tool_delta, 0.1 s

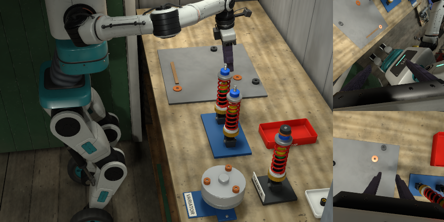R 228 989 1533, 14 99 1, 9 0 -100, 52. L -125 657 1784, -21 91 -36, -36 -41 -84, 128. Base. Camera 1124, 0 62 78, 100 1 0

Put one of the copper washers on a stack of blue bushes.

R527462531501501494500 L500500500500500500500
